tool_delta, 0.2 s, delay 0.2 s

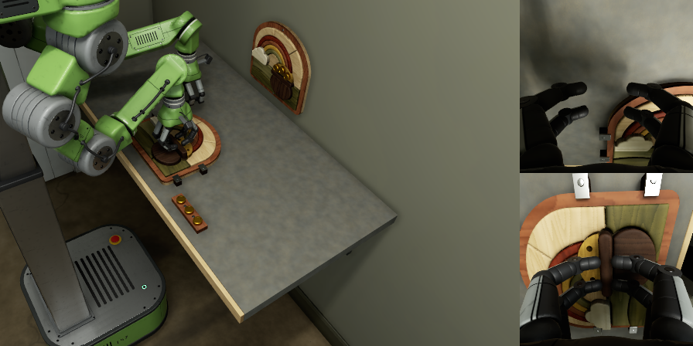R -148 944 1000, 2 100 -4, -80 0 -60, 12, tips 18 -14 130, 18 14 130, -18 14 131, -18 -14 131. L -140 944 1224, 0 100 0, 59 0 -80, 49, tips 19 32 132, 18 -32 131, -18 -32 131, -18 33 131. Base. Camera 984, 8 72 69, 99 -10 0

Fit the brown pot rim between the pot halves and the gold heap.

R498501507501496500488t500505497i500490495m500491495r500510494 L500501500500500500501t500500500i500500500m500500500r500500500 B500500500
